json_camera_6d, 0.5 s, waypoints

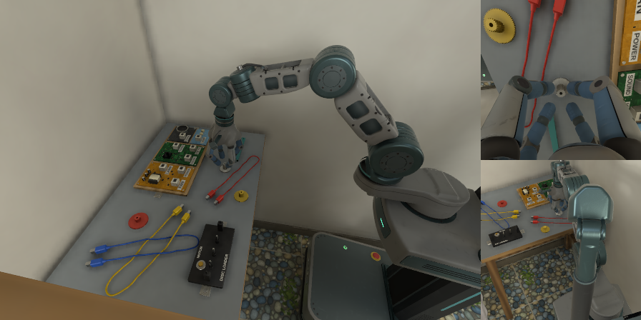R -56 -3 816, -3 74 67, -46 -60 65, 33, tips 0 -26 158, 26 0 158, 0 26 157, -26 0 157. Base. Camera 596, 3 -74 -67
{"arm": {"position": [-0.056, -0.003, 0.816], "rotation": [-0.885, 0.287, -0.365, -0.464, -0.605, 0.648], "gripper": 0.033, "thumb": [0.000, -0.026, 0.158], "index": [0.026, 0.000, 0.158], "middle": [0.000, 0.026, 0.157], "ring": [-0.026, 0.000, 0.157]}, "base": [0.000, 0.000, 0.000]}

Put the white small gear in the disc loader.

{"arm": {"position": [-0.057, 0.014, 0.831], "rotation": [-0.885, 0.286, -0.367, -0.464, -0.606, 0.646], "gripper": 0.033, "thumb": [0.000, -0.027, 0.157], "index": [0.026, 0.000, 0.157], "middle": [0.000, 0.026, 0.157], "ring": [-0.026, 0.000, 0.157]}, "base": [0.000, 0.000, 0.000]}
